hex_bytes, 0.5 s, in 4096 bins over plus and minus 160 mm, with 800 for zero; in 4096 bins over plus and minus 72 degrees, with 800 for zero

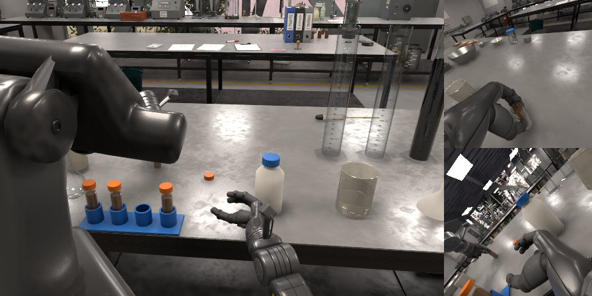R 5 489 691, -81 9 58, 59 0 81, 50, tips 15 14 124, 24 79 125, 6 79 125, -10 40 66, -21 39 60. L -219 490 1014, 24 94 24, 71 0 -71, 22, tips 15 -27 124, 24 -63 125, 7 -64 125, -10 -40 59, -21 -39 53. Camera 568, 0 44 90, 100 0 0

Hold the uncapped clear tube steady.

8008008008008008007AF8008008008008008008008008008008008008008008008259B26657CF7FB882EE98017E98007FE8127F67F680C7F97F67EC7E87FB7F27EA
